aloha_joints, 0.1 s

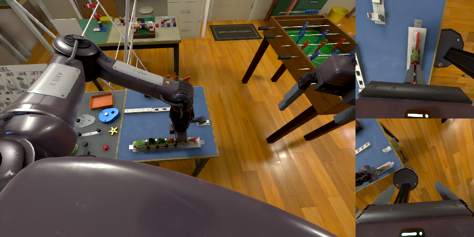R joints -17 139 44 121 -75 47 154, 386 -219 1229, 0 0 -100, 0 -100 0, 110. L joints 84 29 -111 110 -69 -12 -79, 374 90 881, 0 0 -100, -93 -37 0, 5. Torso joints 803. Base. Head 18 59. Camera 120 20 1498, 49 16 -86, 30 -95 0
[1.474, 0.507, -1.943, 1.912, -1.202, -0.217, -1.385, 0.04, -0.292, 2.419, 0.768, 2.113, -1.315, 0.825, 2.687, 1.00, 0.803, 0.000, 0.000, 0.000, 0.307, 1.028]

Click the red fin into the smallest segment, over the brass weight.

[1.468, 0.506, -1.947, 1.908, -1.197, -0.221, -1.390, 0.00, -0.293, 2.420, 0.768, 2.112, -1.315, 0.825, 2.686, 1.00, 0.803, 0.000, 0.000, 0.000, 0.307, 1.028]
